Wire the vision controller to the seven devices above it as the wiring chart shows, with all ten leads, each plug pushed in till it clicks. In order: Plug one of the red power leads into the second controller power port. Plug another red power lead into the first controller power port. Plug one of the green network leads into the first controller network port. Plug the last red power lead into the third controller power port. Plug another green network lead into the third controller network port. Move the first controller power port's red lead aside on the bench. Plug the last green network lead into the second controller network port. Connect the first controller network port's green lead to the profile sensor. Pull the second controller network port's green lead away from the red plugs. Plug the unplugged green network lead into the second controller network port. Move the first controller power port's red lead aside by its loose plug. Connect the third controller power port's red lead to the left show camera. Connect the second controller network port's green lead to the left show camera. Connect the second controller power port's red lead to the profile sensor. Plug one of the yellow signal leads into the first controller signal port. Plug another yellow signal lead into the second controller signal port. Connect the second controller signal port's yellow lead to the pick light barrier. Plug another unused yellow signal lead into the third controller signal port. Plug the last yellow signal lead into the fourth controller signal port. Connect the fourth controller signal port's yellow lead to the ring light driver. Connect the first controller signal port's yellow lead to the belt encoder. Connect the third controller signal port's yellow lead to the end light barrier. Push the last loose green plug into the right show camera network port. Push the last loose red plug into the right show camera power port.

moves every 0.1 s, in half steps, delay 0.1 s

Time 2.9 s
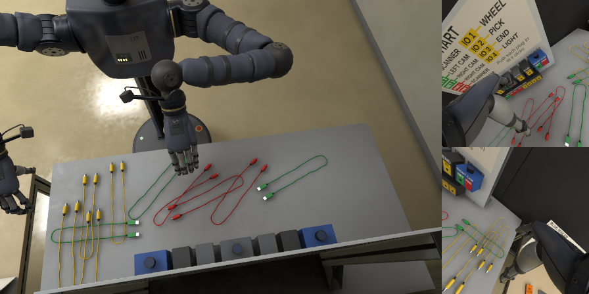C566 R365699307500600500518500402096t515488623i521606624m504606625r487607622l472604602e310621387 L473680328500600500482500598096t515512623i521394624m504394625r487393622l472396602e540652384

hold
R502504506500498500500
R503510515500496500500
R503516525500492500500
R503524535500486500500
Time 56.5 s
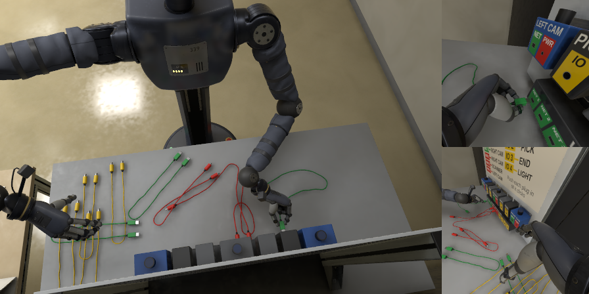C566 R405704292533588534572500431096t515488623i521606624m504606625r487607622l472604602e349638363 L558764293511567427401499484005t516467624i516440625m506455563r490457556l478459551e567724392

L500500490
L501500492
L503500490
L503500490
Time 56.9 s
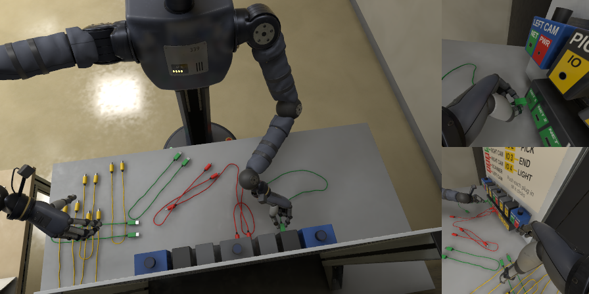C566 R405704292533588534572500431096t515488623i521606624m504606625r487607622l472604602e349638363 L558764291511568427401499484005t516467624i516440625m506455563r490457556l478459551e566724391

hold
Lt502492498i502509497
Lt502490497i502511496
Lt502488497i502512496
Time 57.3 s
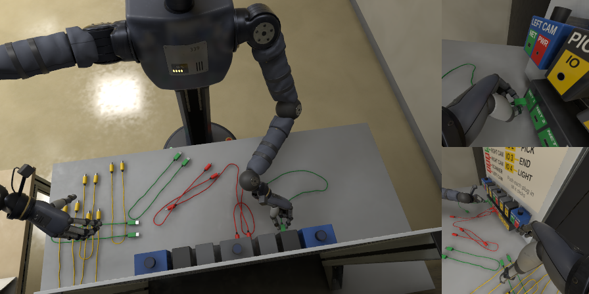C566 R405704292533588534572500431096t515488623i521606624m504606625r487607622l472604602e349638363 L559764290511568427401499484005t516467624i516440625m506455563r490457556l478459551e566724390

L499500496t503484495i503517494
L499500491494502499500t504473489i505526488m500501501r500500501
L497500485489502498500t505467484i506533482
L494500482486500498500r499499500
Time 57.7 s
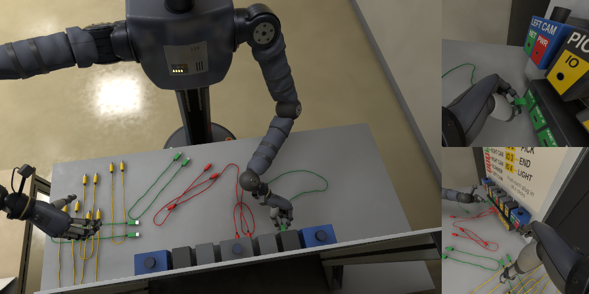C566 R405704292533588534572500431096t515488623i521606624m504606625r487607622l472604602e349638363 L559764290511567426401499484003t515466624i516441625m506455563r490458556l478459551e566724390

L495500479486500498500i507534482m500499499
L495500476487500499500i507534482
R498502497 L494500472490502500500t505468484r500500499l501499499
L496500468494502499500e483504487
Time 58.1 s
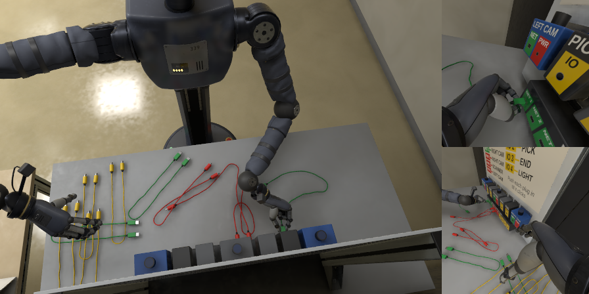C566 R405703293532588533572500431096t515488623i521606624m504606625r487607622l472604602e349638363 L558764287513559420401499483002t515464623i516440625m506455563r489457556l478459551e564725390

R499504496 L496498468494502499500e480506490
L498498470
L498500474
L501500484t507469485i507537480
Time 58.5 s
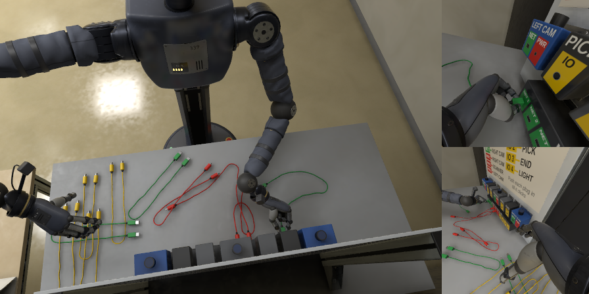C566 R405703294533589533572499431096t515488623i521606624m504606625r487607622l472604602e349639363 L558764286514558419401499483001t512463622i515439626m506455563r490457556l478458551e562726390

L503502498
L502502499
R502502496 L502500496
R502500499
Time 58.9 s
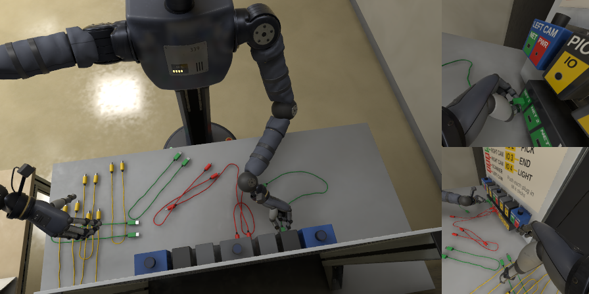C566 R404704292533588534572500431096t515488623i521606624m504606625r487607622l472604602e349639363 L558764287513557419401499484001t513463623i516439626m506455563r490457556l478458551e562726391

hold
L501500494
Ri499500500m500493500r500499500
Ri497500500m500467494r500480501l501492504
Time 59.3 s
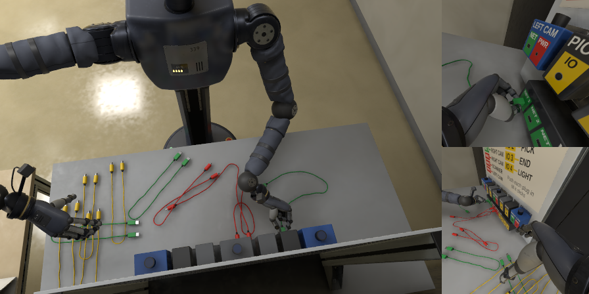C566 R405704292533588534572500431096t515488623i521606624m504606625r487607622l472604602e349639363 L558764287513557419401499484002t513463623i516440626m506455563r490457556l478458551e563726391

Ri495500500m501445473r501448487l503463506
Ri495500500m502450457r502438457l507439486
Rm502474461r502460447l506448460
Rm501492479l504475456
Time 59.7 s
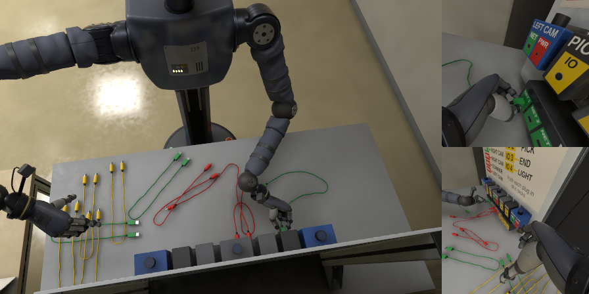C566 R405704292533588534572500431075t515488623i516605624m505551599r488553606l475564607e349639363 L558764287513557419401499484002t513464623i516440626m506455563r490457556l478458551e563726392

Rr501499488l501496474
Rm500499495r500500498
Rm500500496r500500498
Rt500501500i500498501r500500497l500501497
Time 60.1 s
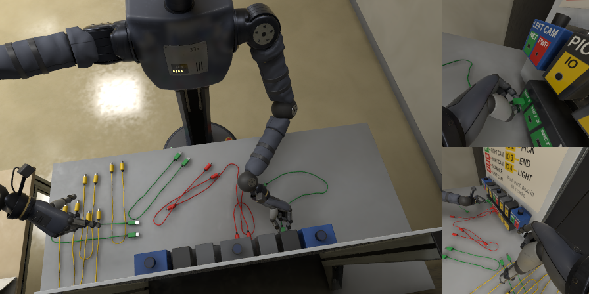C566 R405704292533588534572500431072t515488623i515605624m506543576r490540569l479538563e349639363 L558764287513557419401499484002t513464623i516440626m506455563r490457556l478458551e563726392

R493506500t500509502i500485502 Lt506472488i506532484m500501501r500500501l500501501
R482516506498498504500t500513501i500483499 Lt504488496i502516494m500500502r500502504l500501502
R476518508491496511500t500514499i500487496r500500499l500500499 Lt503505501i500498499m500503507r500503508l501502505
R479514508484494522500t500511495i500490486 Lt502510501i499492500m500501506r500501505l501502507
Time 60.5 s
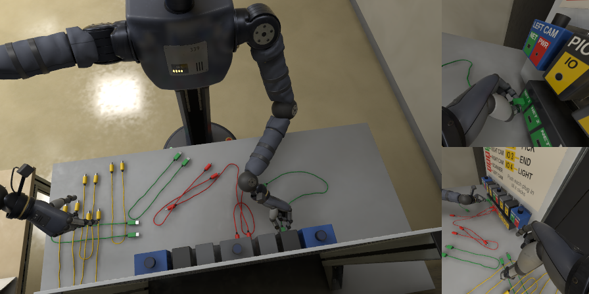C566 R402706293530590532573500432053t515498625i515589624m506543574r490540567l479539560e347640365 L558764287513557419401499484003t513465623i516439626m506455564r490458558l478459552e563726392

R483514510480494527500t500511488i501489484 L502500496t502511501i499491500r500500503
R482514513477492529500t500511484i501490488 Lm500500502r500500502l500501504
R478514514477490529500t501510487i502490495 L501500502t500503500i500498500m500500502r500500503l500500502
R477516512478488528500t501512493i501493499 L502500503i500501500m500500502r500500504
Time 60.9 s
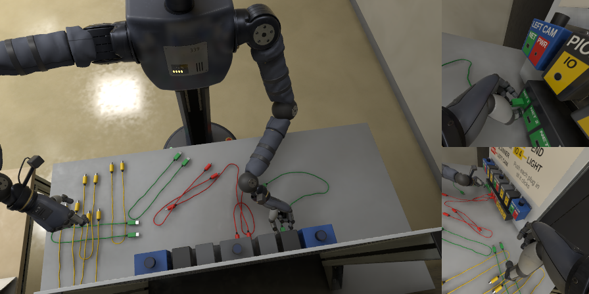C566 R397709295512597521576504435033t516512613i516577608m506543574r490540566l478539560e345640370 L559764286512557419401499484016t515475624i515431625m507456570r490459563l479461559e563726391

R477518512480486530500t501510498i501495500 L501492509t500499500m500500502r500500504
R475516513480486530500t500504499i500496500 L499480518m500500502r500501502
R476514515480486530500i500497500 L500466530503504500500m500500502r500501500
R477514517481486529500t500499500 L507450540508512501500m500500502r500500499
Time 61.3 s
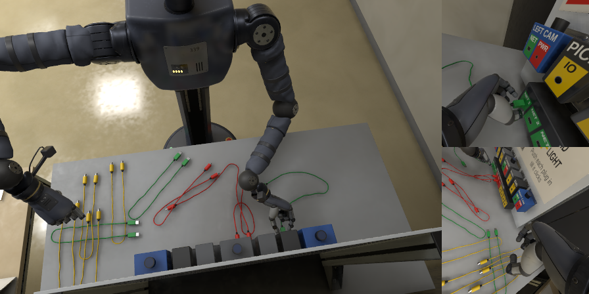C566 R390713297487599502580512442017t517524606i517568608m506543574r490540566l478539560e342644378 L559761289512557419401499485016t515475624i515431625m507457572r490460568l478461560e566726395

R477514517481484529500t500503500 L515448534513520501500e562476534
R481514514481482529500t501504500 L520458520516526501500e568466525
R483514510481482529500t500502499i500497499 L521466512518530501500r500500499e566460519
R483512510481480529500t501506498i502491497m500500497r500501498l500500498 L521468509519532499500e565456517
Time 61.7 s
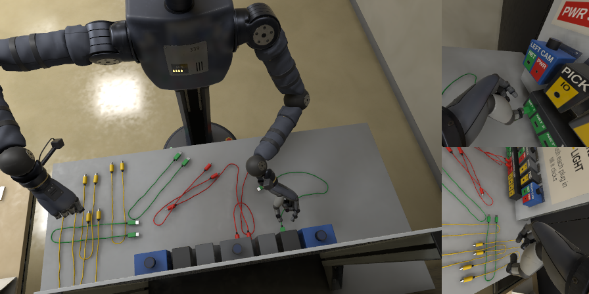C566 R385716300469594487583521449015t517526606i517567608m506543574r490540566l478539560e340652383 L561752295501564423400499498016t515475624i515432625m507457574r490460567l478461560e576722400

R484510512483480527500t500501500i500498500m500500499r500501500l501500500 L520468507518532497500
R485510513483480527500t501507499i501495499m500500498r500500498l501500498 L521466509518532497500
R487510512483478527500t500498502i499505502m500500502r500500501l500500501 L523466508518532497500
R491508511484478526500t500498501l500500501 L525468507516532495500
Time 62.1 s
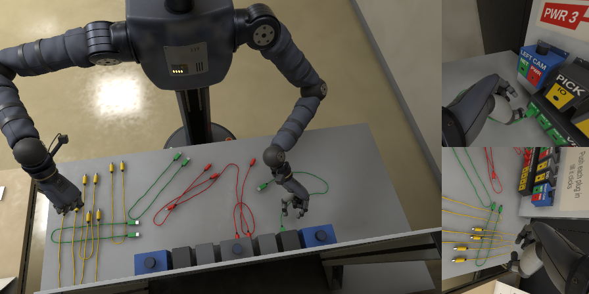C566 R381718301453583469585532458008t517530605i518562607m506543572r490541565l479539559e339667390 L565745298485574435402499522016t515475624i515432625m507457574r490460566l478461560e589712403

R493508510484478526500 L525470507515532494500
R494508509484478526500r500500501 L526470508515532494500
R497508510486476525500t500499500 L524470509515532494500
R500506510486476525500 L524468509512534493500
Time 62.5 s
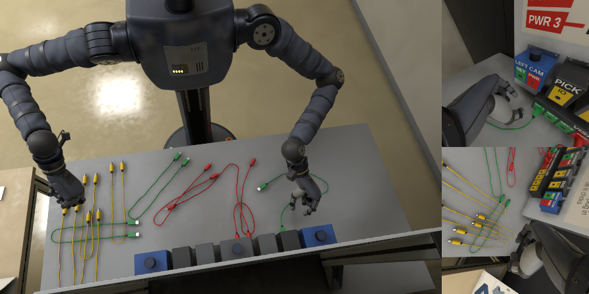C566 R379719303445566449583546469012t517528606i518566608m506543574r490541566l479539560e340676398 L571738300473583451412499547016t515475624i515432625m507457574r490460566l478461560e602696407

R503506510486476525500 L527470510511534492500
R506506508485474523500 L527470510510534493500
R508506507485474523500 L527470510510534493500
R509506509485474523500 L527470510507534492500
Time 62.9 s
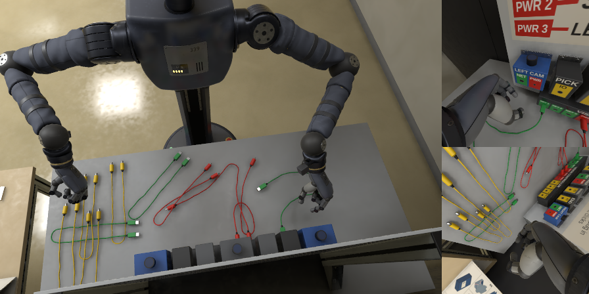C566 R380720304445551434579557478012t517527606i518566608m506543574r490540566l479539560e341679403 L575733303468588465425499566016t515475624i515432625m507457574r490460566l478461560e607687409

R510506507485474523500 L528472512505536494500
R513504508487472522500 L528472512505536494500
R516506508487472522500 L528472512504536495500
R518506507487472522500 L529470513502536496500
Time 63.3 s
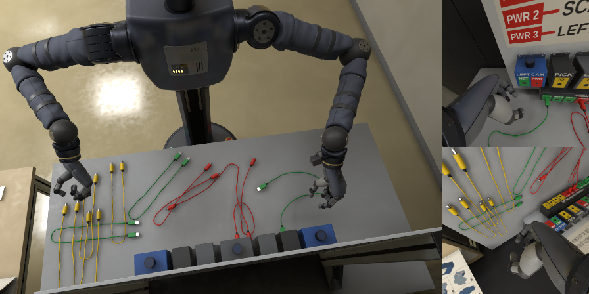C566 R382720305453533418572568486012t517527606i518567608m506543574r490540566l479539560e342681409 L581726306465591478445499584016t515475624i515432625m507457574r490460566l478461560e611676413

R520506507487472522500 L531470512502536496500
R523506508485472521500 L531472512500536497500
R525506507485472521500 L529474513499536498500
R526506508485472521500 L529474513500536500500
